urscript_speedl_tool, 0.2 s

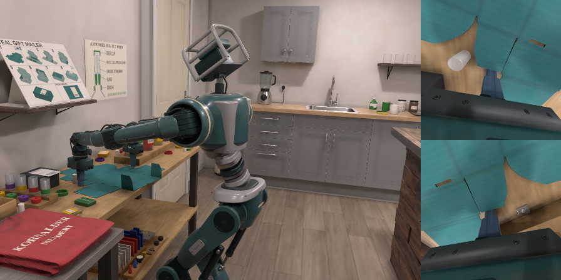R -406 558 1938, 1 100 3, -85 -1 52, 0. L -577 558 1595, -1 100 -3, 93 0 -37, 0. Base. Camera 574, 1 20 98, 100 -4 0

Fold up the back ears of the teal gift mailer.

speedl(in_tool([0.010, 0.002, -0.058, 0.00, 0.00, 0.00]), a=5) # right
rq_move(255) # right
speedl(in_tool([0.007, 0.001, -0.058, 0.00, 0.00, 0.00]), a=5) # left
rq_move(255) # left
set_base([0.000, 0.000, 0.00])
